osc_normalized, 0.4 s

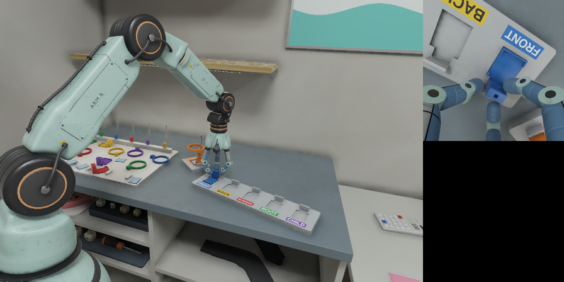R 465 -232 50, -3 0 -100, 28 96 -1, 28, tips 0 -22 146, 19 11 147, -19 11 146. Base. Camera -365 -470 487, 89 28 -35, 31 -95 4

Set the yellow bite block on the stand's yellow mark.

[-0.154, 0.303, 0.213, -0.001, -0.003, -0.145, 0.61, 0.000, 0.000, 0.000, 0.000, 0.000, 0.000, 0.000, 0.000, 0.000, 0.000, 0.000, 0.000]
